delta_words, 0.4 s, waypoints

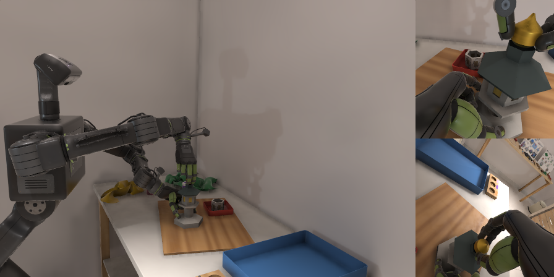R -61 384 1181, -2 100 2, 29 3 -96, 19, tips 14 30 124, 24 65 125, 5 63 125, -10 41 57, -22 42 51. L -72 530 1198, 47 74 -49, -72 1 -69, 45, tips 23 -6 124, 18 -88 126, 6 -44 73, -10 -41 65, -22 -39 58. Base. Camera 569, 1 18 98, 100 -3 0

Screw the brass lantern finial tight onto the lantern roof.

R right 0 cw 5 tipleft 1 open 10t500495500i501505500m500505500r500499500l500499500 L left 2 down 10 tipaway 1 tipleft 1 close 2t492499500i498502500m500500499r500500500l500500500 B500500500
